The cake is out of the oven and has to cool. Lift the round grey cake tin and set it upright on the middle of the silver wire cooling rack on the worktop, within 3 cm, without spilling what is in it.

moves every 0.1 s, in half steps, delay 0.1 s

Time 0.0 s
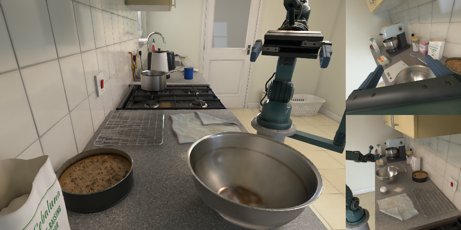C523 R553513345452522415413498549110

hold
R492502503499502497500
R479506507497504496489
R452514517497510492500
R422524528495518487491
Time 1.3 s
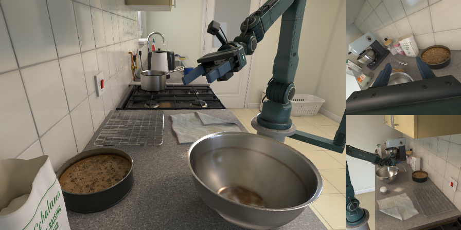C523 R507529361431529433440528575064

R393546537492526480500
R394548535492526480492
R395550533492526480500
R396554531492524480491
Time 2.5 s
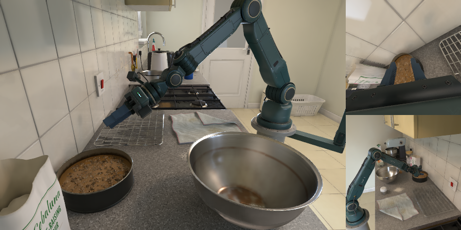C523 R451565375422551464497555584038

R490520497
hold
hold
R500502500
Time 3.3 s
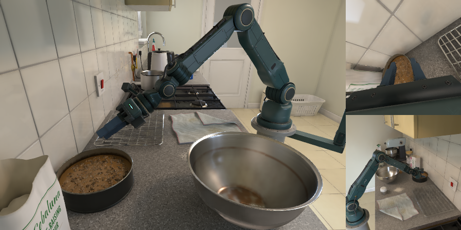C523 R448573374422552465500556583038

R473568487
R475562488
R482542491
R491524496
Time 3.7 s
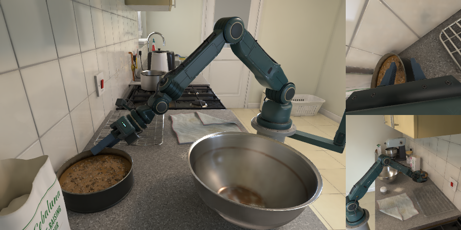C523 R443585371422553465500555583038

R496508498
hold
hold
R499500502500500500462
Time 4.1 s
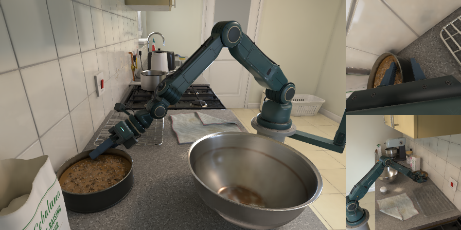C523 R443586371422552465500555583038

hold
hold
hold
R500500500
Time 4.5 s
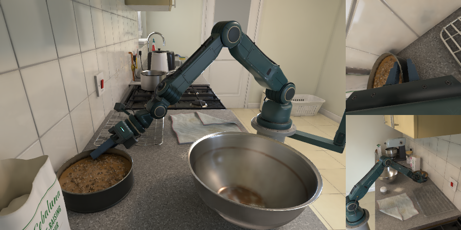C523 R443586371422552466500555584021

hold
R500498500
R500492500
R500484500
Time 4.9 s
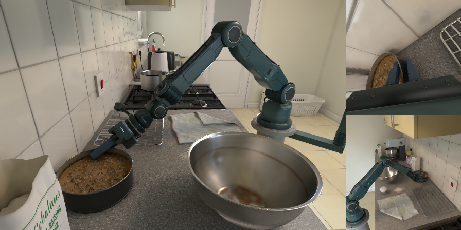C523 R443586371422553467500553585020

R500472500
R500460500
R499454497
R500462496
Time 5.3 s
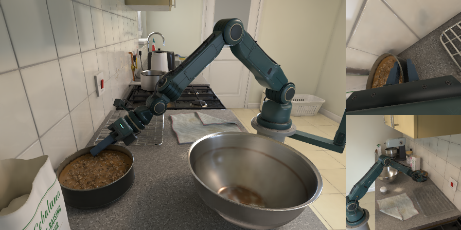C523 R443581372422553467500553585020

R501472498
hold
hold
hold
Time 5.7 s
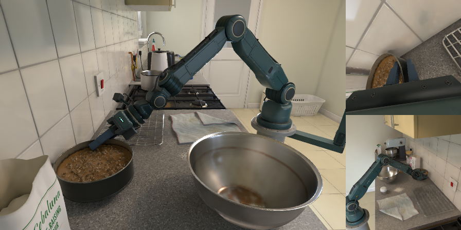C523 R443578372422553467500553585020

R501494498491500500500
R501494498489500499500
hold
hold
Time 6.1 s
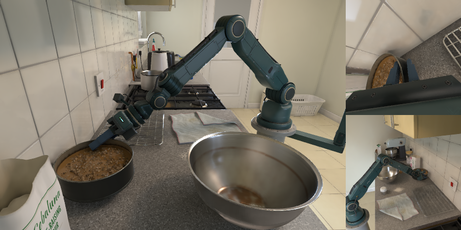C523 R443578371422553466500555584020

hold
hold
R500494500492500498500
hold
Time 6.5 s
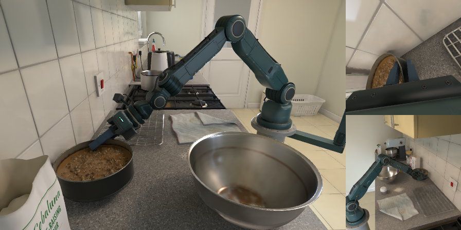C523 R443578371422553466500555584020

hold
R502494501
R503490504
R505482513496502500500
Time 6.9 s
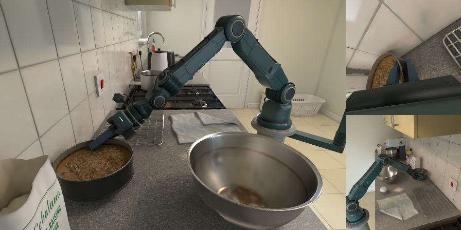C523 R443578372422553466500555583020

R506476525496504500500
R510474543496508500500
R512476562496510500500
R516478581496514500500
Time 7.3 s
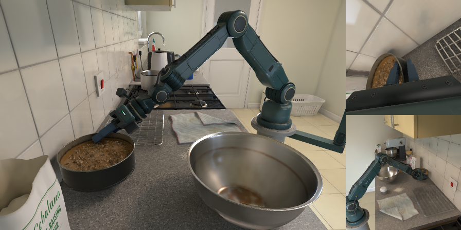C523 R444574379420552470504554584020

R520486596496516500500
R523492607494518499500
R524496610494518499500
R523494612494520499500
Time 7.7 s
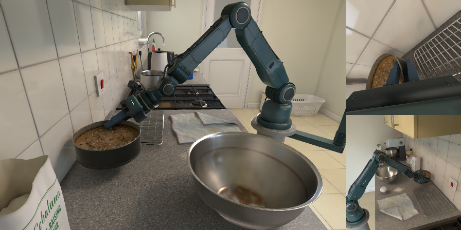C523 R448573399418552479513554583020

R525494612496520500500
R524496610494518499500
R525496612494518499500
R524496610494520499500
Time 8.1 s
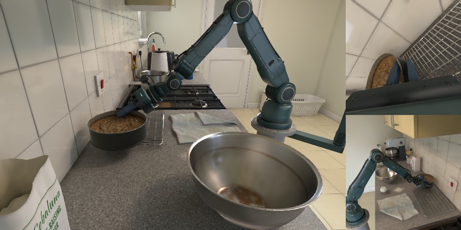C523 R453573422416553489524554581020

R523494607495520502500
R523496607495518502500
R523498607495518502500
R523502598494518499500
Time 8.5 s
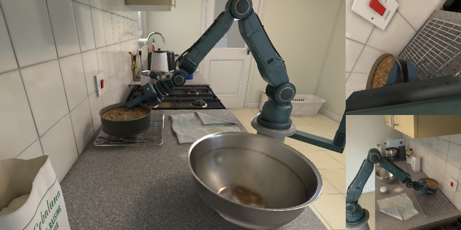C523 R458573443415553500534554577020

R520504583496516500500
R515508565495512502500
R512516548495508502500
R508520529
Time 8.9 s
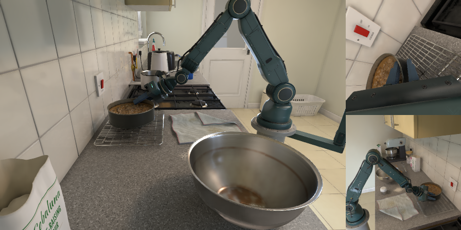C523 R461576457416553508541553574020

R504518515494502504500
R503516504494502504500
R502516501
R501510498
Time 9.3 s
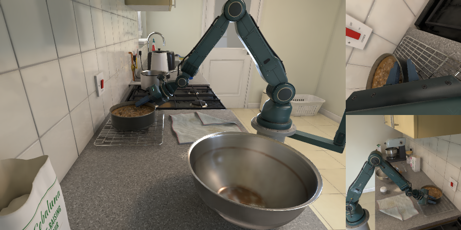C523 R461580459416553509541553574020

R501506498494500504500
hold
hold
hold
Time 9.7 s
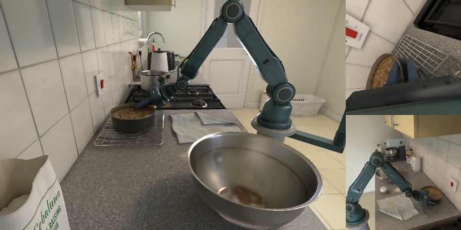C523 R461581459415552509541554574020

R500500500500500500519
hold
hold
hold
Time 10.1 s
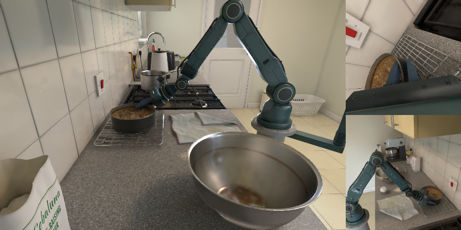C523 R461581459415552510541553574037

hold
hold
R503500499500500500500
R504490500
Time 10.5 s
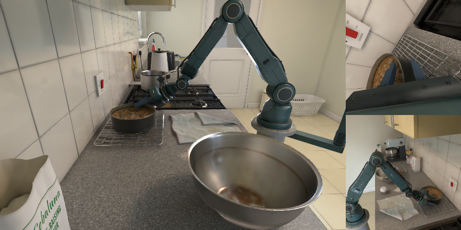C523 R461581459415552509541554574039

R510474498
R521448497
R533426496
R543412494
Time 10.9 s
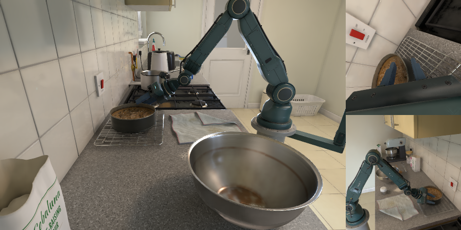C523 R465572459415552509541554574039

R549412495
R552416494
R551424496
R540446495
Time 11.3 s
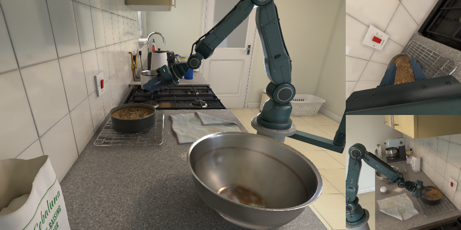C523 R475556458415552509541554574039

R524466496
R510486498
hold
hold
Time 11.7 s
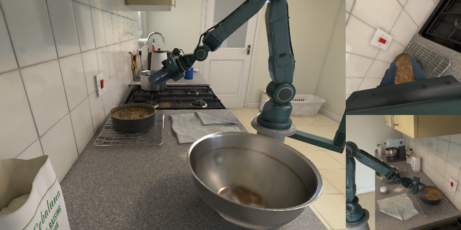C523 R478551457415552509541553574039

R500500500
hold
hold
hold
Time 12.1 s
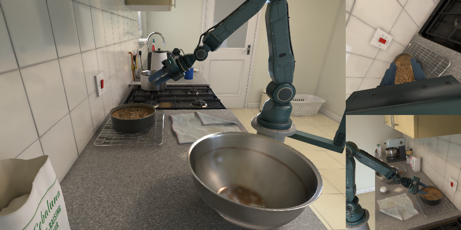C523 R478551457415552509541553574039

hold
hold
hold
hold
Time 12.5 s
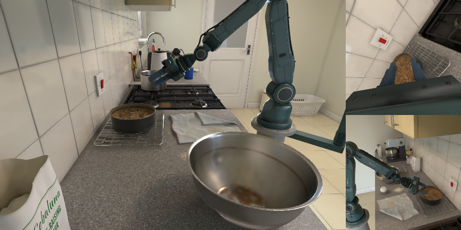C523 R478551457415552509541553574039

hold
hold
hold
hold
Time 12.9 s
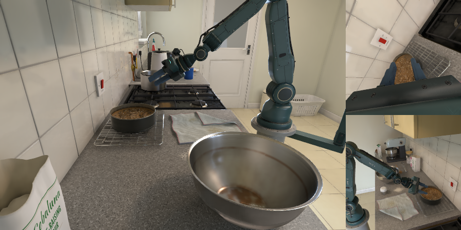C523 R478551457415552509541553574039

hold
hold
hold
hold
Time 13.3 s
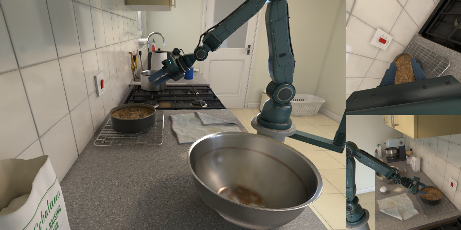C523 R478551457415552509541553574039

done
